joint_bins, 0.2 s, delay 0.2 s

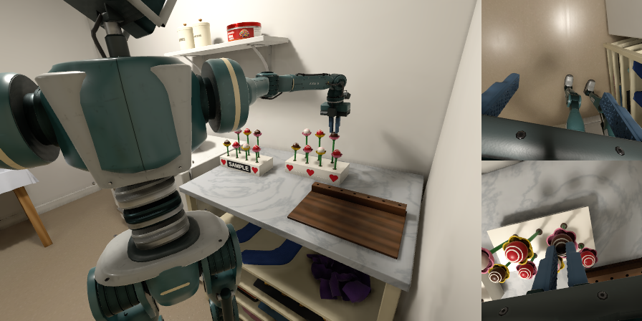R joints 91 43 94 58 -88 -81 -38, 238 -774 222, 5 -11 -99, -89 -45 0, 13. L joints 83 59 -75 97 -93 100 -142, 473 318 269, 0 0 -100, 0 -100 0, 110. Torso joints 489. Base. Camera -513 -33 508, 87 -32 -38, -38 -92 -8

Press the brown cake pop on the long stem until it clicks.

131 128 124 128 127 125 128 30 128 128 128 128 128 128 128 255 128 128 128 128
